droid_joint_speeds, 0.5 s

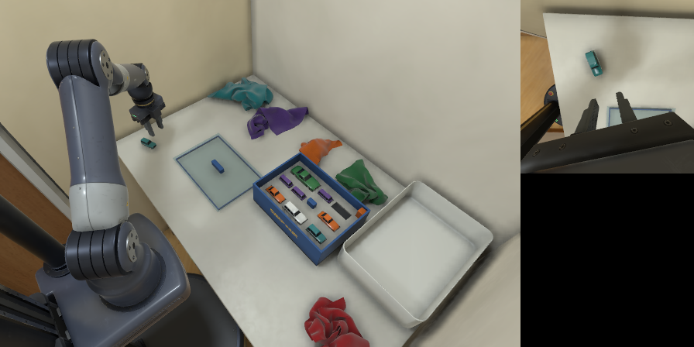R joints -57 54 68 0 58 -51, 355 459 910, 0 -1 -100, 95 32 0, 35. Torso joints 547. Base. Camera 150 -399 1690, 38 47 -80, 78 -63 -1

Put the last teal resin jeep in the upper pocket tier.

[-0.18, 0.32, -0.26, -0.01, -0.07, 0.12, 0.68, 0.000, 0.000, 0.000, 0.000]
